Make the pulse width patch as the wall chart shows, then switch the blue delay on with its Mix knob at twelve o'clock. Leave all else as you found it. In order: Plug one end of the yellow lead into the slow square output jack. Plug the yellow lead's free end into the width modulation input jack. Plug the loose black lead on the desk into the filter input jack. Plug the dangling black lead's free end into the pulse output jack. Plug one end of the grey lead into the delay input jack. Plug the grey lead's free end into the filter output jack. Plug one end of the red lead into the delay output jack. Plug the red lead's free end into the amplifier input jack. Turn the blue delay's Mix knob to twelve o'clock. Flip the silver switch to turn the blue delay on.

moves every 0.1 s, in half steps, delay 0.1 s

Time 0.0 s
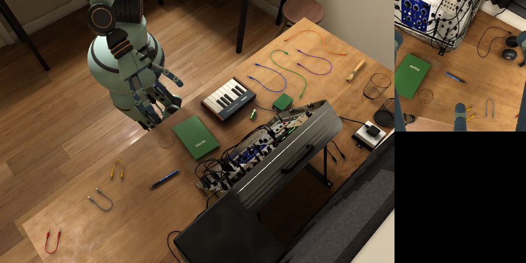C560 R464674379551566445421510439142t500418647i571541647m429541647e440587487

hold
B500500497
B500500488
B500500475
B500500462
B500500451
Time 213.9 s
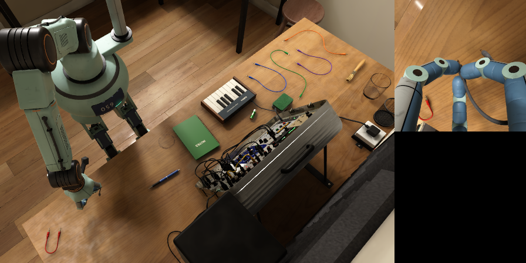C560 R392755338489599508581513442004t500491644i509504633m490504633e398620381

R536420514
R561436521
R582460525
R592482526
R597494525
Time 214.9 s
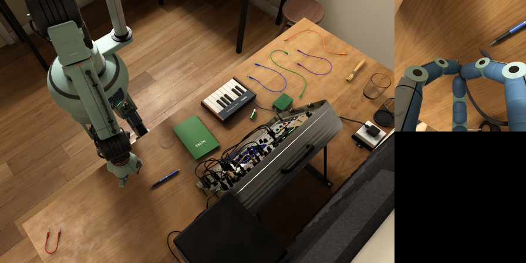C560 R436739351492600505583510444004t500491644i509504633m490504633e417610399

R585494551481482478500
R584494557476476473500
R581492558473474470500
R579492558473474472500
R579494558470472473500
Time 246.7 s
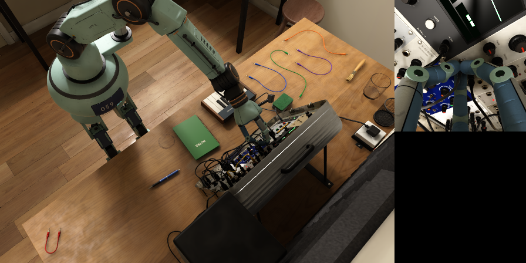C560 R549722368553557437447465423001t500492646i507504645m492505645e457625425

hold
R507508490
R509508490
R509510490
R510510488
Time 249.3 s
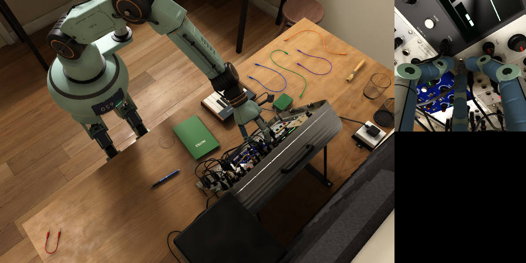C560 R549721368553557437446465423018t500483647i514508647m486508647e456624425

Rt500497500i503502500m497501500
R498498499
R496494501t500496500
R493492502m499501500
R493492502
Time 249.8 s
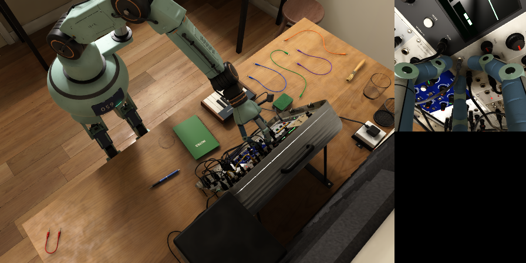C560 R548720368553557437446465423024t500479647i517510647m483509647e455623425

R495492505
R494494507t500501500
R494494507
R494496507
R494496507t500501500
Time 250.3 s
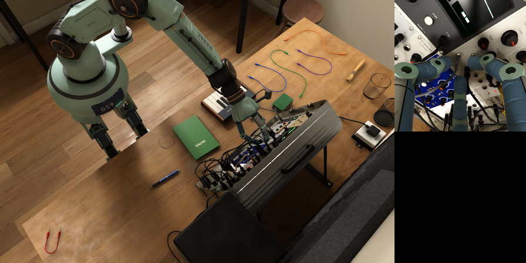C560 R546719370553557437446465423024t500480647i517510647m483510647e454621426

R494494507
R494494507
R494496507
hold
hold
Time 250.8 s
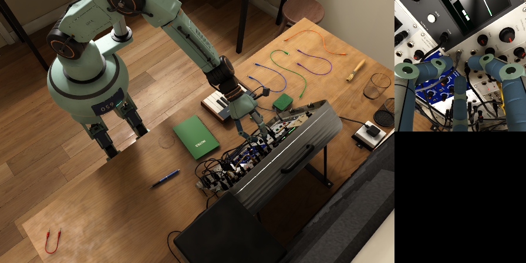C560 R545717371553557437446465423023t500480647i517510647m483510647e453619427

hold
R492494508
R484488518
R481482524
R478480527
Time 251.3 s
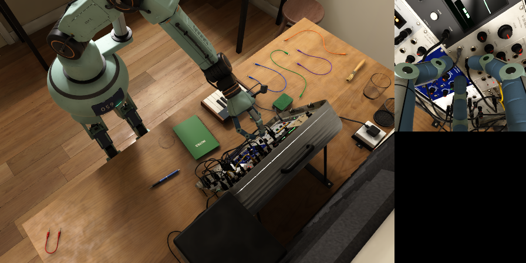C560 R542715375553557437446465423023t500480647i517510647m483510647e451616429

R472474534
R466472538
R470476533
R478482525
R490492512
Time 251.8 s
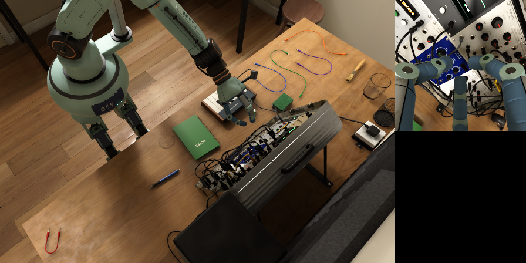C560 R535708383553557437446465423023t500480647i517510647m483510647e444609433

hold
R500500500
hold
Rt500499500
Rt500491503i507504503m492505503
Rt500471506i525514506m475515506
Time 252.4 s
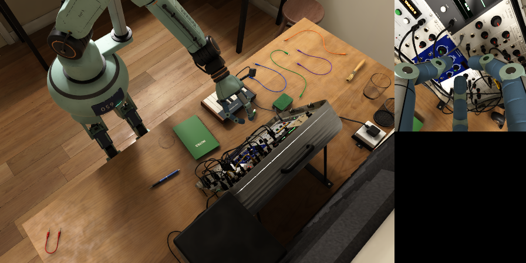C560 R534708384553557437446465423024t500480647i517510647m483510647e443608434

Rt500454504i543525503m457525503
Rt500447497i546527497m454526497
Ri533519494m467519494
hold
Rt500494497
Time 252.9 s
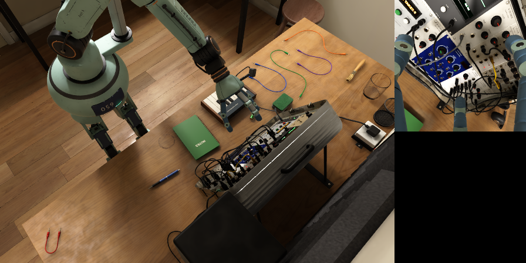C560 R534708384553557437446465423140t500420648i567539649m433539648e443608434

Rt500498499
R496500499t500506500i496498500m504498500
R482504491503496505500t500515500i490494500m510494500
R464508482504494509500t500513500
R440514471504492514500t500509499i492495499m509495499
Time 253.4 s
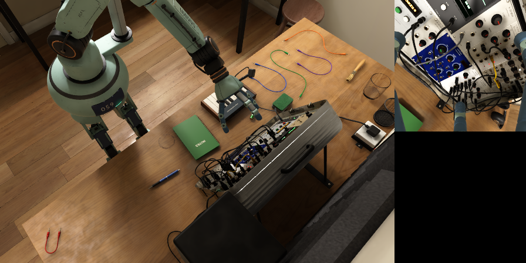C560 R532709383552559439449464422130t500428647i563537648m436537647e441607432

R421520463506490516500t500505499i492496499m509495499
R412520457507490519500t500505500i491495500m509495500
R409520456509492519500t500505500i491495500m510494500
R410522456509494519500t500506500i490494500m511494500
R409522456509494519500t500507500i491495500m510494500
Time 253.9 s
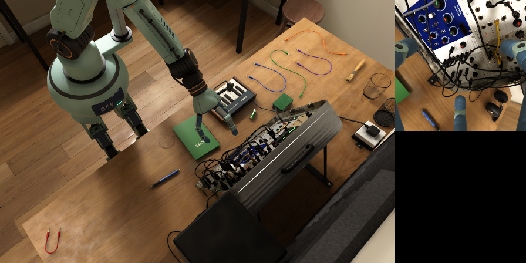C560 R509714372547570447461462416104t500437647i551529647m450529647e429601426

R409522456512494518500t500508500i490494500m510494500
R409522456512494516500t500508500i490494498m510494496
R409522456512496516500t500508500i490494494m510494492
R406524457512496516500t500508500i490494490m511494488
R410524456510496515500t500510499i489494488m510494490
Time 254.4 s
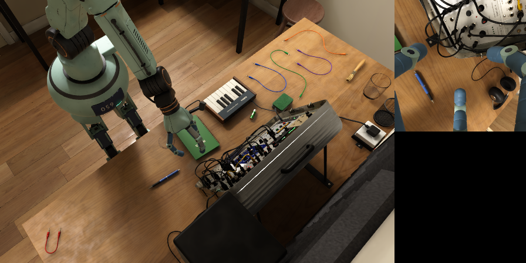C560 R484720361538582458472467410072t500449646i536520643m466520641e420599420

R409526456511498513500t500512493i490494491m510494493
R407526455513498514500t500512490i491495495m509495497
R406526457513498512500t500512488i491495498m508495499
R406526457513498512500t500511492m505497500
R406526457513498512500t500509496m505497500
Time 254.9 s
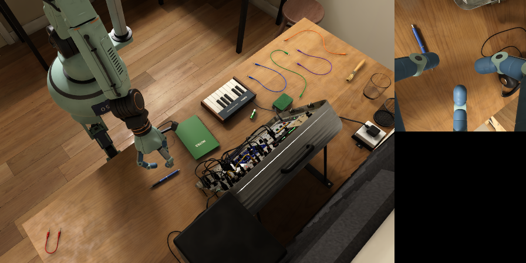C560 R459726349529590469479474406038t500467635i521512633m480512633e413600412

R407526455513498512500t500507499i496497500m504498500
R410524456514498510500t500505499
R409524456514498510500t500504499i497498500
R409522456514496510500i500500499m501500499
R409522456514496510500t500505498i496498497m504498497
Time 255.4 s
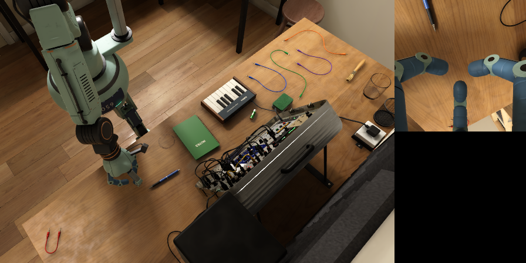C560 R433733337521596482483485403024t500477632i516509633m484509633e406605399

R410524456514496510500t500504500i499500500m501500500
R410524456512494508500t500502499i496498498m504498498
R410522456512494508500t500505498i492495496m508495496
R409522456512492510500t500501500i499499500m501499499
R409524454512492510500t500501501i503502502m496502502
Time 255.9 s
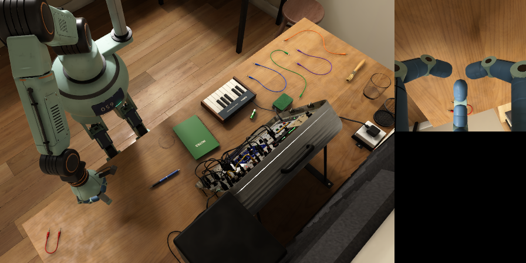C560 R408739326514599495489497401012t500482630i511506629m490506630e396614386

R409524454512492508500t500499502
R410522456510492507500
R410522456510490509500i502501501
R410522456510490509500
R410524456510490509500
